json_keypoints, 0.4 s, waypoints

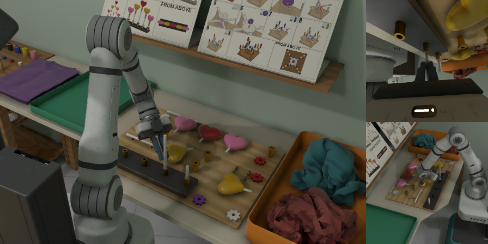R 358 -41 884, -45 -59 -67, 80 -61 0, 9. Base. Camera -497 -480 1685, 75 33 -57, 41 -91 2
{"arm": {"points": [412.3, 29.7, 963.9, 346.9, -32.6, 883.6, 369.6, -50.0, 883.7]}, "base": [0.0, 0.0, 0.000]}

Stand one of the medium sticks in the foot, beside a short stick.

{"arm": {"points": [412.4, 29.7, 953.5, 350.4, -35.1, 873.2, 366.4, -47.3, 873.2]}}
